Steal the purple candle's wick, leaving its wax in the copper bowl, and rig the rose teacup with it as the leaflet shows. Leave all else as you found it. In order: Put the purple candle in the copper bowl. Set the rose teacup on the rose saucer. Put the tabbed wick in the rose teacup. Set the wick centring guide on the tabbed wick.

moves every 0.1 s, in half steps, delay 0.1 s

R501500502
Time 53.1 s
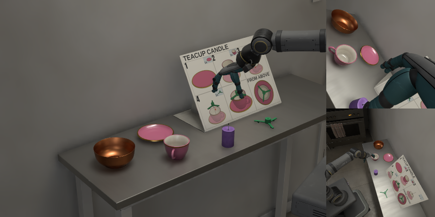C523 R550667662500600500418500557081t513490603i518589604m503590605e647620623

B503504500
B509513500
B518526500
R493502499 B526537500
B532545501
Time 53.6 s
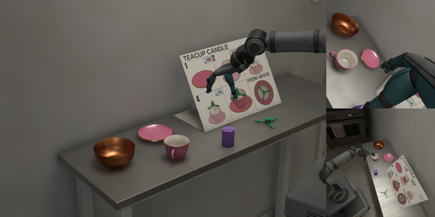C523 R542667660500600500418500557081t513490603i518589604m503590605e641620621

B534548501
B533547500
B529541500
B523533500
B515521500
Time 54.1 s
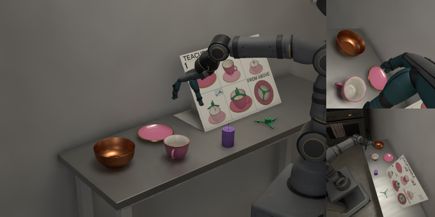C523 R515667649500600500418500557081t513490603i518589604m503590605e614620612

hold
hold
hold
hold
hold
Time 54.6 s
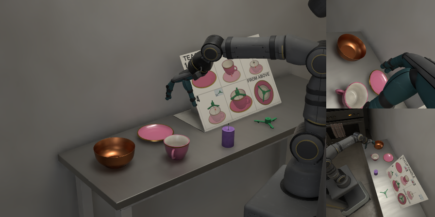C523 R511667648500600500418500557081t513490603i518589604m503590605e608620609

hold
R515510513t500501500i500499500m500499500
R531522526t500505501i500495501m500495500
R552538545500498500500t500504501i500494501
R567548558t500507501i500493501m500495500
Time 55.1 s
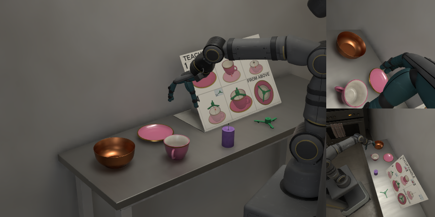C523 R514669651500600500418500557081t513493604i518585605m503587605e610620609

R577554567500498500500i500496500m500495500
R580558570500498500500t500504501m500499500
R582558569500496500500t500515501i500491501m500495500
R581560567t500503500i500498500m500499500
R581560567499496498500t500513500i500491501m500494500
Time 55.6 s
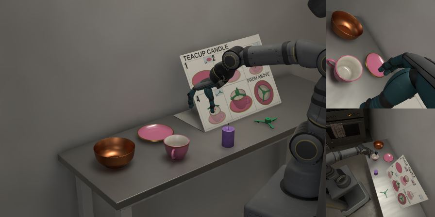C523 R531681664500600500416500555062t513504606i518576606m503581605e617621608

R580560568t500493499i500505499m500499500
R580560568m500501500
R577558567500498500500i500506499m500502500
R566550556
R552540545
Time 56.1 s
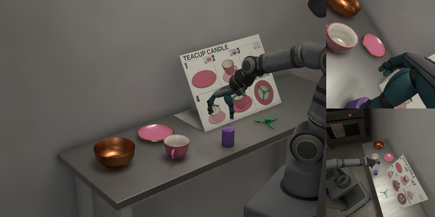C523 R548694678500600499415500553068t513500605i518580605m503580605e620621610

R532524528
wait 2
R501500502
hold
R501502502t500502500i500497500m500497500
R498516501t500504500i500495500m500495500
